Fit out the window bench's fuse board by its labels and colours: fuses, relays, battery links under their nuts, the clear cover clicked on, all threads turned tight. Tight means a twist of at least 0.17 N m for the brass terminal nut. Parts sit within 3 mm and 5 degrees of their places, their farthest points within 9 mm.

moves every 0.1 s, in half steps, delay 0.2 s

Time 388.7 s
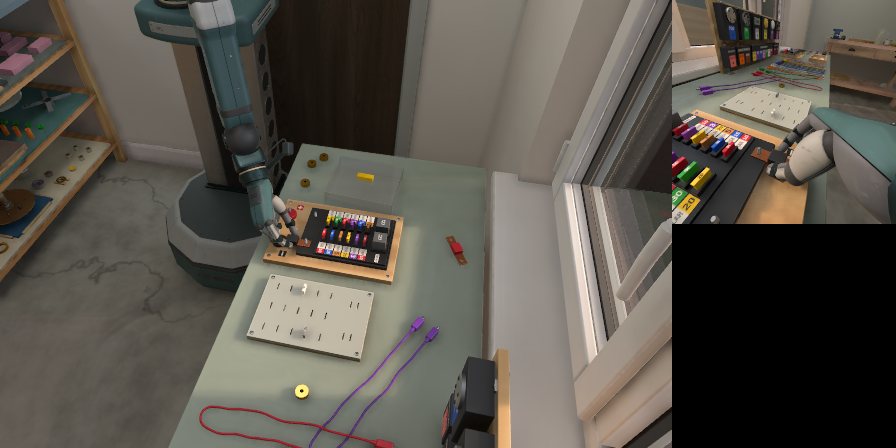C547 R476699426554583489478501402012t515528625i515566625m507544565e437576492

Rm499499504
hold
Rm500500502
R500492500m500500502
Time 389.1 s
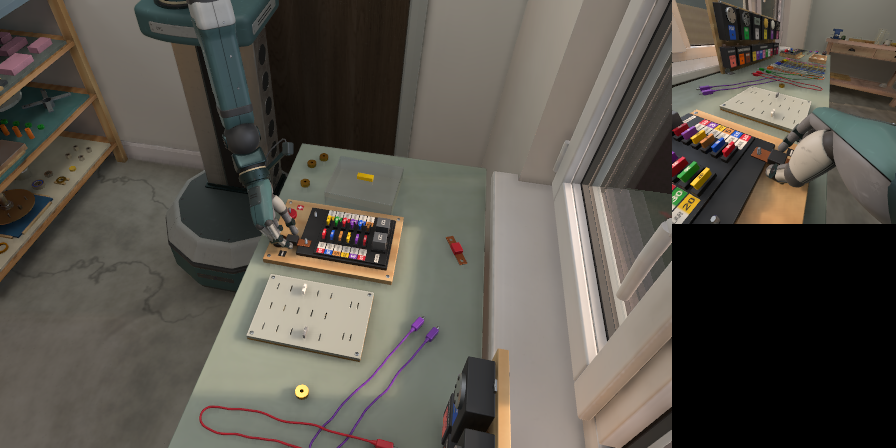C547 R476699426554583489478501402013t515527625i515567626m506543571e437576492

R500480500m500500502
R500460500m500501502
R499446502
R500448500
R500460500
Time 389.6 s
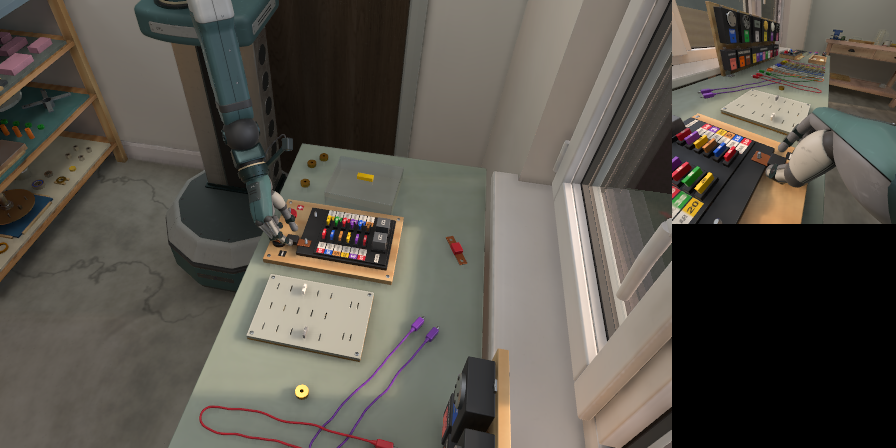C547 R476694426554583489478501402013t515527625i515567626m506543573e436572494

R500480500
hold
R500500500
hold
